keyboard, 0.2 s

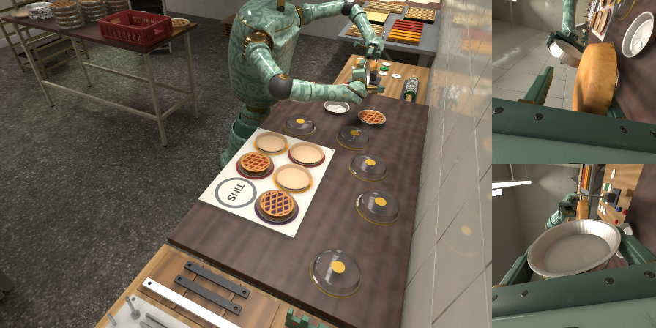R 508 596 1262, 44 5 90, 26 95 -18, 106. L 576 609 1433, -44 0 -90, 1 100 0, 59. Base. Camera 790, 0 66 75, 100 0 0

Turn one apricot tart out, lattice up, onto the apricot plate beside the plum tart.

R> d20 f20 w13 k15 q2 l17 x1 L> d10 f8 w26 x3
